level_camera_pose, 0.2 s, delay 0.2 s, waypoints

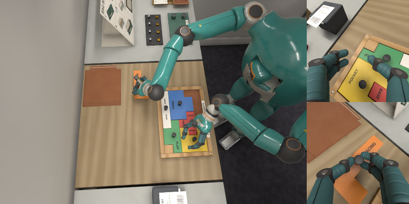R -63 1092 601, -38 74 56, 65 -22 72, 10, tips 0 -14 145, 12 14 147, -12 12 146. L 173 1061 294, -49 71 -51, -53 22 82, 40, tips 0 29 146, 12 -28 147, -12 -28 147. Base. Camera 1158, 1 91 42, 100 -2 0
R484773400462574556565478572010t500500500i500500500m500500500 L543765324451571449447522582040t500500500i500500500m500500500 B500500500

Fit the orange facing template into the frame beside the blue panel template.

R484773400462574556565479573000t500519491i500484494m500486494 L543765324451571449447522582041m500499500 B501500500
